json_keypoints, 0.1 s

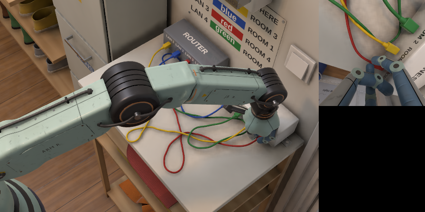R 686 -59 43, 12 3 -99, 97 22 12, 15, tips 0 28 100, 10 1 147, -8 0 147. Base. Camera 156 -559 1149, 24 53 -82, 91 -42 0
{"arm": {"points": [671.5, -61.9, 162.2, 668.8, -62.5, 41.0, 702.6, -54.6, 45.2], "thumb": [0.0, 28.2, 99.7], "index": [10.4, 1.5, 147.1], "middle": [-7.7, -0.1, 146.5]}, "base": [0.0, 0.0, 0.000]}

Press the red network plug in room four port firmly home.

{"arm": {"points": [679.5, -59.5, 159.1, 669.1, -61.9, 36.7, 720.2, -50.1, 43.5], "thumb": [0.0, 28.1, 99.8], "index": [15.2, 17.5, 151.2], "middle": [-13.0, 17.2, 151.0]}}
